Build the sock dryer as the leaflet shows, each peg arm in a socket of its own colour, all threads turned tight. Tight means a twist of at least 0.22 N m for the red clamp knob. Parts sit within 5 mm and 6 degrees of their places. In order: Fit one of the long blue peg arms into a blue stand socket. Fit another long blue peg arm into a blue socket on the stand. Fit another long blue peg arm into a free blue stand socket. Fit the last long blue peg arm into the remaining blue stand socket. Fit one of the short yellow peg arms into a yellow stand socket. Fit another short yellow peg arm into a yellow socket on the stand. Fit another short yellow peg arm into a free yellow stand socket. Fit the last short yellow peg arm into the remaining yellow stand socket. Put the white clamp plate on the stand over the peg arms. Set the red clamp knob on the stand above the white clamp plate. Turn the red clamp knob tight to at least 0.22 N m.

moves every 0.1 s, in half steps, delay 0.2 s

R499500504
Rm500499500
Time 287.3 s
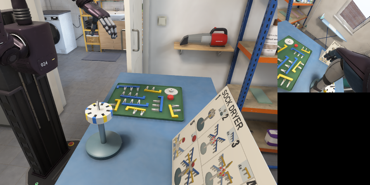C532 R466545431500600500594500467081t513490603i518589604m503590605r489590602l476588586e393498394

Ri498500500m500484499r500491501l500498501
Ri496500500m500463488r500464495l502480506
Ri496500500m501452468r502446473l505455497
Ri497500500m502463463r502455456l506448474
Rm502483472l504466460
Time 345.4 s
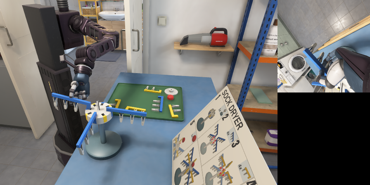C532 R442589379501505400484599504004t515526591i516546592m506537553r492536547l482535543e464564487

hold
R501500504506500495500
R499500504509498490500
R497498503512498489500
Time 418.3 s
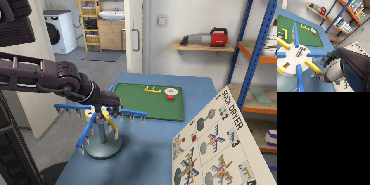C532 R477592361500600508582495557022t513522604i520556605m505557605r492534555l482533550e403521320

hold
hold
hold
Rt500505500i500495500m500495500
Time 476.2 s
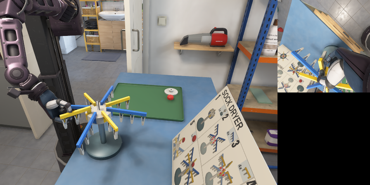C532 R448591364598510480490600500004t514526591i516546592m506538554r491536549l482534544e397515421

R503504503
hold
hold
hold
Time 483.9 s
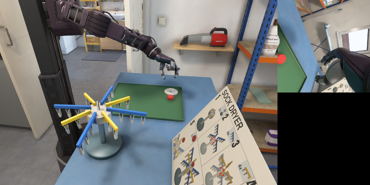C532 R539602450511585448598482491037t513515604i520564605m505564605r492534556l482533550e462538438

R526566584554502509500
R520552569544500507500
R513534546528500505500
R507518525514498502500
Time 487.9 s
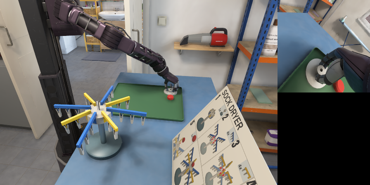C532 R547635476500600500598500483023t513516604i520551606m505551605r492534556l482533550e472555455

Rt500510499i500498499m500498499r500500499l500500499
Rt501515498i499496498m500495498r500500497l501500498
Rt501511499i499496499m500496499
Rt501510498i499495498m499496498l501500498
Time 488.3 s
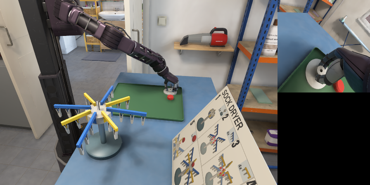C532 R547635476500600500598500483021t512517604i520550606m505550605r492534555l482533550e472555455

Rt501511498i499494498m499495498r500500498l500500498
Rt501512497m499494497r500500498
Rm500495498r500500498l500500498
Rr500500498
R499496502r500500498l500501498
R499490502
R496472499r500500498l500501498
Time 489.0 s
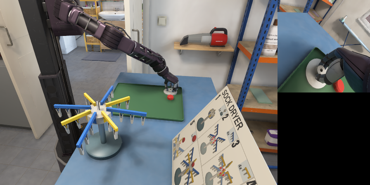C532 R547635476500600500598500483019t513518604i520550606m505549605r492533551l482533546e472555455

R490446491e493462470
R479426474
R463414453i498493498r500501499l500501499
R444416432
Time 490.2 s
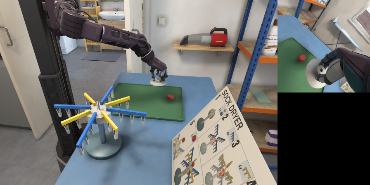C532 R522601442500600500598500483019t513518604i520550605m505549605r491535547l482535543e440534424

R419446397
R421448398e409498495
R422450396e420506500
R422454396
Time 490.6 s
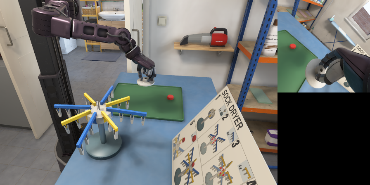C532 R507589421500600500598500483019t513518604i520550605m505549605r491535547l482535543e418531418

R422458396
R423462398
R422464396
R424468401
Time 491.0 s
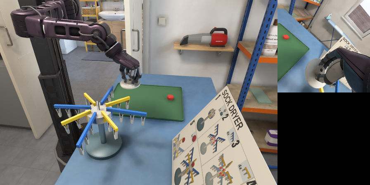C532 R491580400500600501598500483019t513518604i520550605m505549605r491535547l482535543e403531418

R429472406
R442478423
R458486447
R477492472t500512497i499494498r500501500
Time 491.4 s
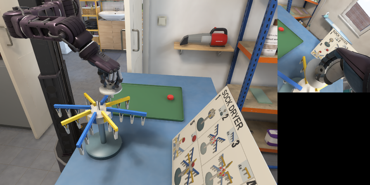C532 R476574379501600501598500483019t513518604i520550605m505549605r491535547l482535543e398532419

hold
hold
hold
hold
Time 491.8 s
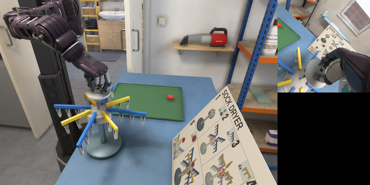C532 R470572371500600501598500483019t512518604i520550605m505550605r491536547l482535543e399532419

hold
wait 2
R505500504
hold
hold
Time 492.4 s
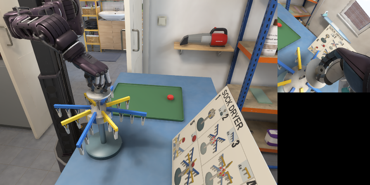C532 R470572371500600500598500483019t512518604i520550605m505550605r491536547l482535543e399532419

R501498504
hold
hold
R498502508e497508501
R493510515e486512504
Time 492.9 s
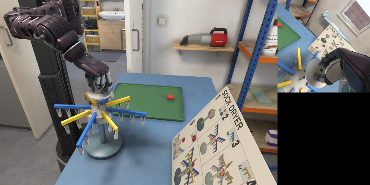C532 R470572371500600500598500483019t512518604i520550605m505550605r491536547l482535543e399532419

R486520523497500501500t502512498
R481526528
R481528526498500499500
R488528517498498499500
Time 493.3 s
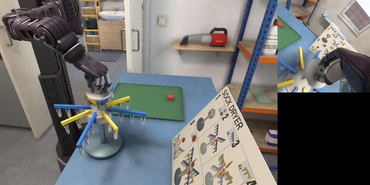C532 R469574373500600499598500483019t512518604i520550605m505550605r491536547l482535543e396534419

R495522509
R501514504
hold
hold
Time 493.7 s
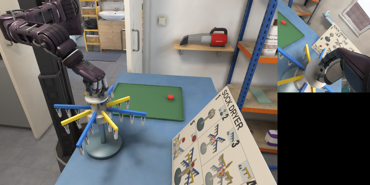C532 R466580376500600498599500483019t513518604i520550605m505550605r491536547l482535543e391535420

hold
R501500503
R501504503
R501508503
R501510503
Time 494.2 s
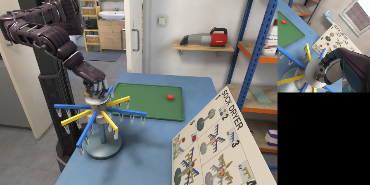C532 R466581376500600498599500483019t513518604i520550605m505550605r491536547l482535543e391535420

R501512503
R501510503
R501510504
R501510504
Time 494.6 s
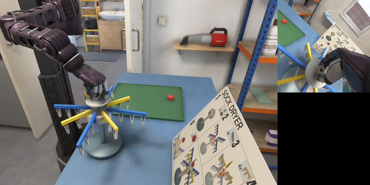C532 R466583376500600498599500484019t513518604i520550605m505550605r491536547l482535543e391536420

R501512504
R501512503
R501510503
R501510503
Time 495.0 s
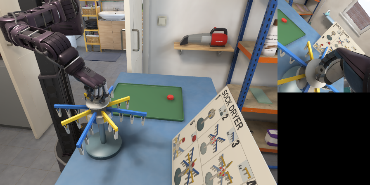C532 R466585376500600498599500483019t513518604i520550605m505550605r491536547l482535543e391536420

R501510503
R501512503
R501510503
hold
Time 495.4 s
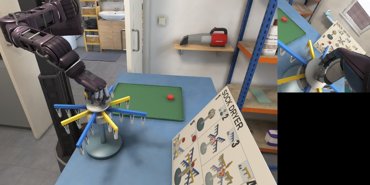C532 R466588376500600498599500483019t513518604i520550605m505550605r491536547l482535543e391537420

R501498503
hold
hold
hold
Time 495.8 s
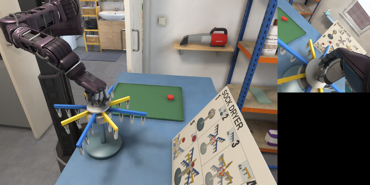C532 R466589376500600498599500483019t513518604i520550605m505550605r491536547l482535543e392537420

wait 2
R501500504t501509498i499495498m500496498
Rt500503500i500498500m500499500
Rt500499500i500501500m500501500
Rt500497500i500503500m500503500
Rt500495500i500505500m500505500
Rt500494500i500513500m500513500r500500501l501498502
Ri500514500m500510500r500498505l500499502
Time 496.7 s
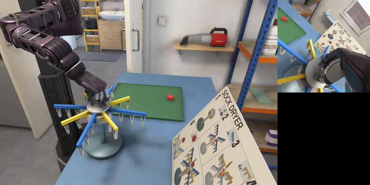C532 R466589376500600498599500483023t513516605i520551605m505551605r491536547l482535543e392537420

Ri499513499r500499504l500498504
R501498503t500497500i499512499m500506500
R501490503t500499500m500505500r500500502l500500502
R501480503t500501500i500501500l501500501
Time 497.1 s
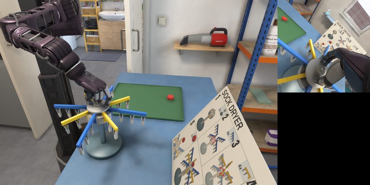C532 R466589376500600498599500483040t512511605i520565605m505562605r491534551l482534545e392537420

R501456504i500496501r500500502l501500501
R501438504l500500501
R501438503r500500502l500500501
R501454503l500500501
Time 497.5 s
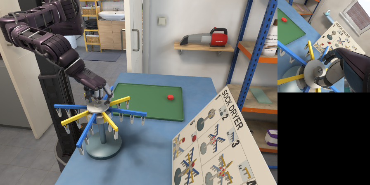C532 R466585376500600498599500483045t512511605i520570605m505567605r491534553l482533548e391536420

R501474503l500500501
Rr500500501
Rl501500501
Rl501500501
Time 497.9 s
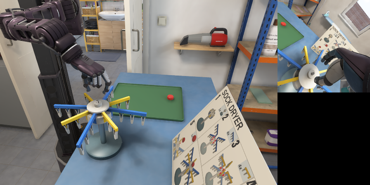C532 R466575376500600498599500483043t512511605i519567605m505567605r491534555l482533549e391533420

hold
R510500507497502501500
R523502514495502503500
R548504528490500505500
R575510542485498508500
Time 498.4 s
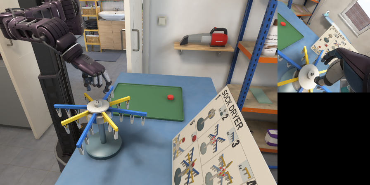C532 R467575377499600497598500483043t512511605i519567605m505567605r491534555l482533550e391533420

R600516557482498511500
R614524570482498509500
R618532577483498507500
R613536582486498504500
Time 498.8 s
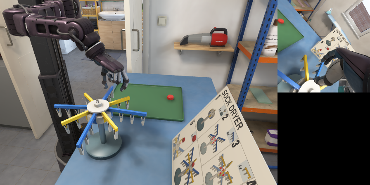C532 R482578385494599487598504483043t512511605i519567605m505567605r491534555l482533550e399530419

R605542586489498501500
R597544585492496498500
R592548588497496497500
R587554590499498496500
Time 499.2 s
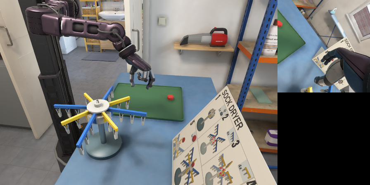C532 R504585401491597479599505484043t512511605i519567605m505567605r491534555l482533550e417530418

R582558593502498494500
R576558593506498494500e581520528
R569560593508498494500e580522533
R566562596510500495500e580524540
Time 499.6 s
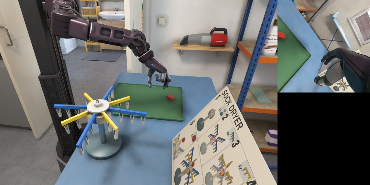C532 R522597419494598479599503486043t512511605i519567605m505567605r491534555l482533550e435533422

R561568599512500495500e576530545
R558570602516502495500
R548568599516504495500
R541562590516506495500
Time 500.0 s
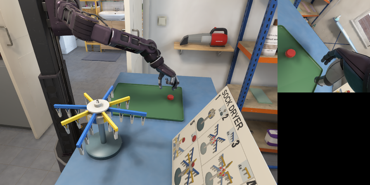C532 R535610438497599487599501486043t512511605i519567605m505567605r491534555l482533550e451538430

R530548572514504496500
R519534552511502497500
R509518530507502498500
hold
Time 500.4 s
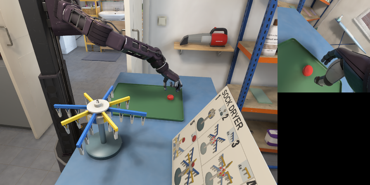C532 R543622455499600497599500484043t512511605i519567605m505567605r491534555l482533550e462546440

R499500504
hold
hold
hold
hold
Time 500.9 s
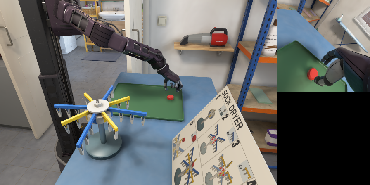C532 R544623458500600500598500483043t512511605i519567605m505567605r491534555l482533550e464549442

R496498501
hold
hold
R497498501
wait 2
R497506501
R497518501
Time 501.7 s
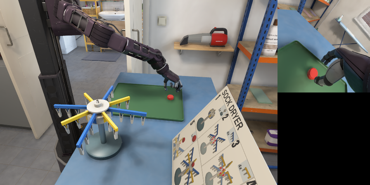C532 R543623457500600500599500483043t512511605i519567605m505567605r491534555l482533550e463548442

R497532501
R497542503
R497542501
R497538501
